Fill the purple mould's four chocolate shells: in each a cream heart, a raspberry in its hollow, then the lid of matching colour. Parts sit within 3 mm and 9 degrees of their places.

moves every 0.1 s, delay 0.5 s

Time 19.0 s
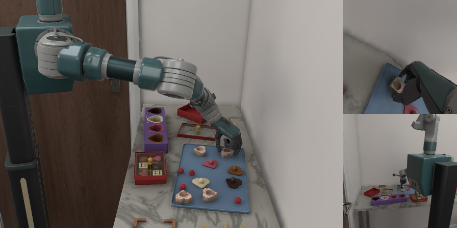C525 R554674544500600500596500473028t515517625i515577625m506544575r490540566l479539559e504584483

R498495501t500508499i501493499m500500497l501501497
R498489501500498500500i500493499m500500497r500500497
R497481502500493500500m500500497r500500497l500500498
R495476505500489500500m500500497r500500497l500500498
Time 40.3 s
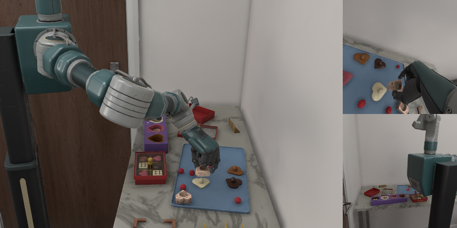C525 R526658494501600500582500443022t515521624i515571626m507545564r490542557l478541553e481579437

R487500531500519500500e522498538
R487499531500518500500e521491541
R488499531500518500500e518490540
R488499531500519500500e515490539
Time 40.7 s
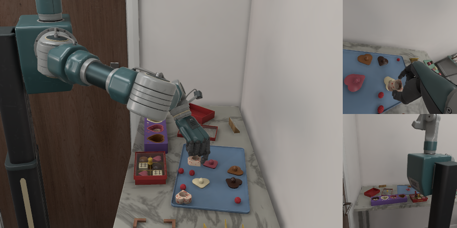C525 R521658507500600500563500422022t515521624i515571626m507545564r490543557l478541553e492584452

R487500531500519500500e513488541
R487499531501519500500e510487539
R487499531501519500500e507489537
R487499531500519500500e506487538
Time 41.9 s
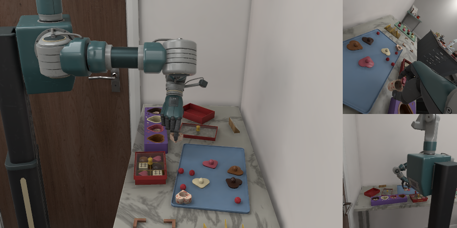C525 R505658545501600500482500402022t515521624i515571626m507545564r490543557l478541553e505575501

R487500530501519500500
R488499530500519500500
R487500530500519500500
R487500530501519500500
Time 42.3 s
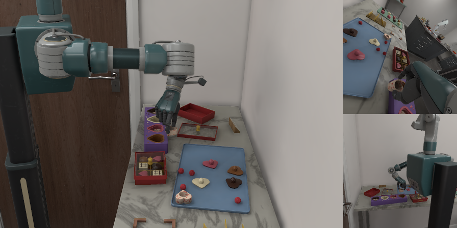C525 R499658558500600499455499411022t515521624i515571626m507545564r490543557l478541553e504579510

R487500530501519499500
R488500530500518499500
R488500529500518500500
R488501530500519500500e493515512
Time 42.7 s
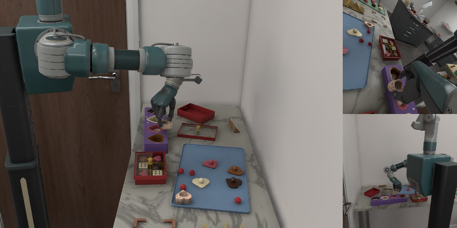C525 R494658571500600499431499427022t515521624i515571626m507545564r490543557l478541553e502583518

R487501529500519500500e492523510
R488503526501519500500e492526506
R490504523501519499500e494519504
R493505516500517499500e496513501
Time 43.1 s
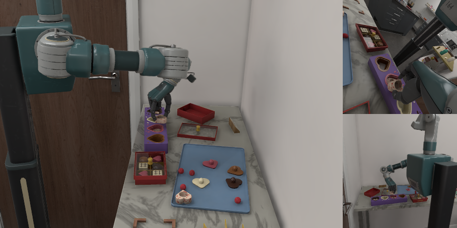C525 R489658584500600499414500449022t515521624i515571626m507545564r490543557l478541553e500586525

R496505509500514500500e499507497
R498503503501509500500
hold
R498500500
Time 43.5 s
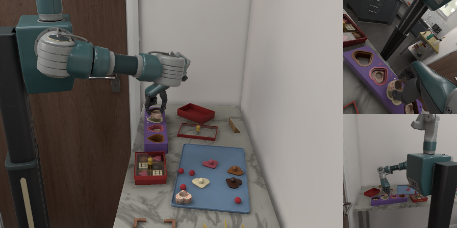C525 R484659596500600500403500476022t515521624i515571626m507545564r490543557l478541553e497595528

R498500501500500500500
hold
hold
hold
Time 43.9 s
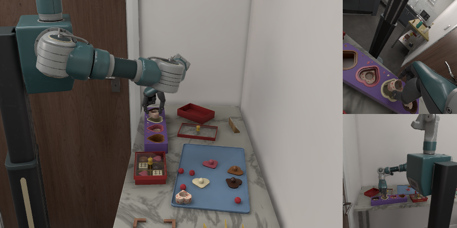C525 R482661599500600500400500493022t515521624i515571626m507545564r490543557l478541553e497597526

hold
hold
R499500499
hold
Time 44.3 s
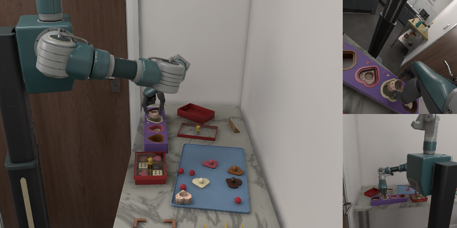C525 R482661599500600500400500493022t515521624i515571626m507545564r490543557l478541553e496597526

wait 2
R500501499500498500500
R501503499500497500500
R502503499500496500500
R502504499500496500500
R501506499
R499507499500499499500
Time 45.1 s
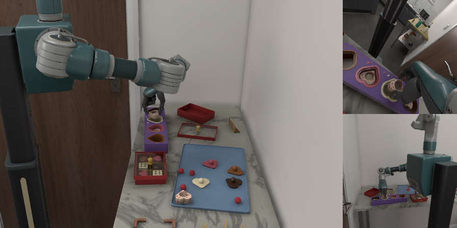C525 R482661599500600500400500492022t515521624i515571626m507545564r490543557l478541553e496597526

R499506500
R499504500t500505499i501494499
R499503500t500502500i500498500
Rt500499500i500501500
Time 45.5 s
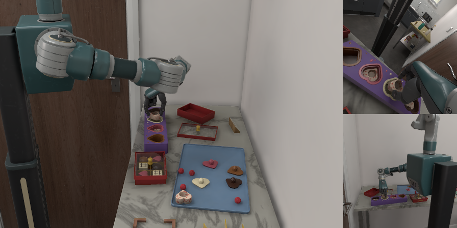C525 R484663598500600500401500487022t515521624i515571626m507545564r490543557l478541553e496598528

Rt500499500
R499500500t500498500i500502500
Rt500498500i500503500
Rt500494500i500507500m500500502r500499501l500500501
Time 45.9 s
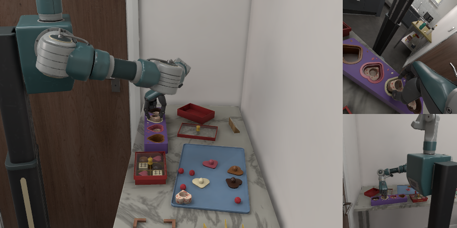C525 R484665598500600500401500487023t515520624i515571626m507545564r490543557l478541553e495599528

Rt500493500i500508500m500499505r500498504
Rt500495500m500500506r500499504l501497503
Rm500500506r500499503l501498504
R499499500m500500505r500500502l500499503
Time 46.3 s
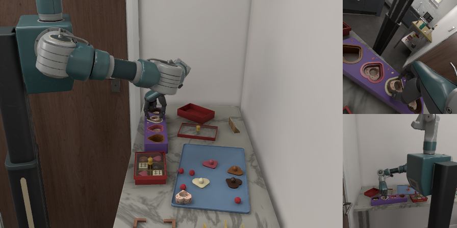C525 R484666598500600500401500487026t515518624i515574626m507545564r490543557l478541553e495599528

R499495500r500500502l500500502
R499490499500501500500r500500502l500500502
R500486492500504500500r500500502
R502484483500506500500m500500501r500500502l500500502
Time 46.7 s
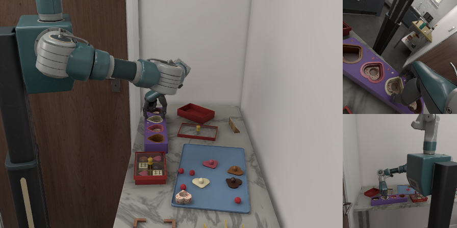C525 R484666598500600500401501487036t515512624i515581626m507544570r490541561l479539555e495599528

R505487470500506500500r500500502
R507491459500506500500
R508495452500507500500r500499501
R509498450500507500500
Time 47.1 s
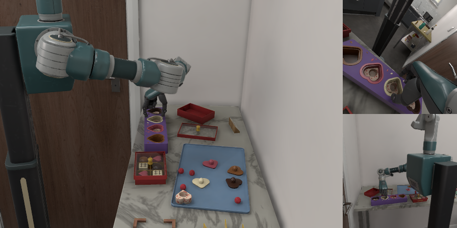C525 R484662597501600500401501489036t515512624i515581626m507544574r490541564l478539558e497597525

R509500449499506500500
R508500450499506501500
R508500450500507501500
R509500450500507500500
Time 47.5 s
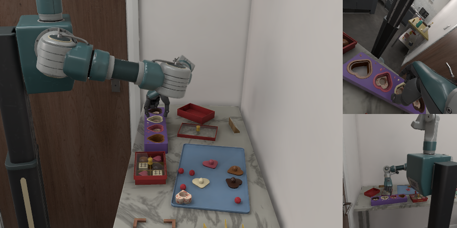C525 R487658581501600500400501499036t515512624i515581626m506544574r490541566l478539559e502595506

R509500449499506500500
R508500450499506500500
R508499450499506500500
R509499450500507500500
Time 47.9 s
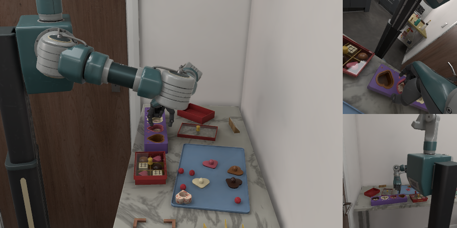C525 R492658559500600500400500509036t515512624i515581626m506544574r490540566l478539559e502594483

R509499450500507500500
R508500450499506500500
R508500450499506500500
R509499450500507500500
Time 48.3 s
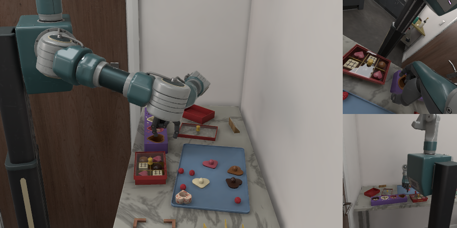C525 R497658537500600500402500519036t515512624i515581626m506544574r490540566l478539559e496591462

R508499449500507500500
R508500449499506500500
R508501450499506500500e479490479
R508502452499506500500
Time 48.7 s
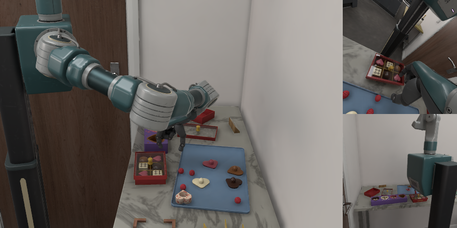C525 R502658515500600500404500528036t515512624i515581626m506544574r490540566l478539559e487588445

R507508457500507500500
R506515464500507500500
R504518475499506500500
R502517487499506499500
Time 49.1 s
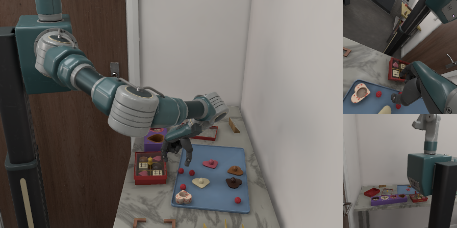C525 R507658493500600500407500538036t515512624i515581626m506544574r490540566l478539559e477585434

R500513496500506499500
R499507500500505500500
R498503500
hold
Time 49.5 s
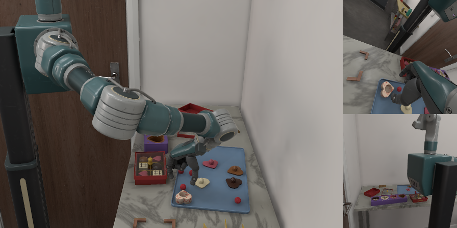C525 R510664477500600500412500547036t515512624i515581626m506544574r490540566l478539559e471585429

R499499501
hold
hold
hold
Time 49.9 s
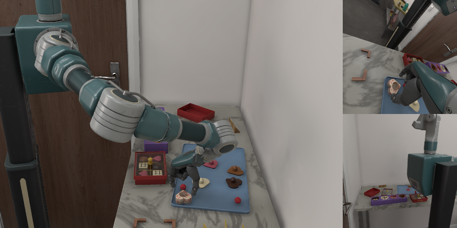C525 R511668476500600500415500553036t515512624i515581626m506544574r490540566l478539559e471586429

hold
hold
R498499502
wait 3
R501504501
R503509501500501500500
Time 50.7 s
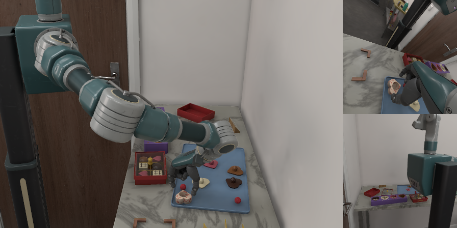C525 R511668476500600500415500552036t515512624i515581626m506544574r490540566l478539559e471585429

R502512501
R499512500t500503500i500497500
R498508500t500504500m500500499l501500500
R499505501t500507499i500493499m500500497r500500498l501501498
Rt500501500i500498500m500499500r500501500l501500500
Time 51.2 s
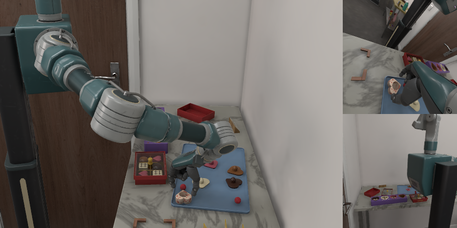C525 R511670476500600500415500553036t515512624i515581626m506544574r490540566l478539559e472586430

Ri500501500m500500501r500500501
hold
Rt500504500i500495500l500500501
Ri500495500
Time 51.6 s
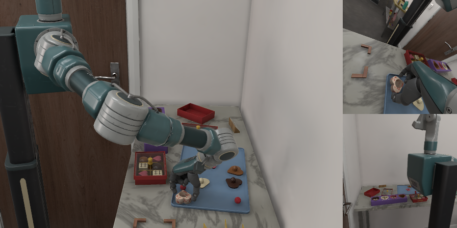C525 R512674476500600500415500553030t515516624i515578626m507544573r490540565l479539559e473588431

Rt500505500i500495500
Rt499500500i500499500
Rt500504499i501494499m500500499r500500499l500500499
Rt501507499i501491499m500500497r500500497l500500497
R498497501
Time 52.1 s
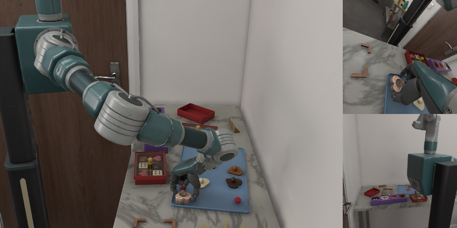C525 R512674476500600500415500553028t515517624i515576626m507544574r490540566l479539560e473588431

R498493501t501508499m500500497r500500497
R498486502500496499500m500500497r500500497l501501498
R498479504499491499500m500500497r500500497l501501498
R497474510499487500500m500500497r500500497l501501498
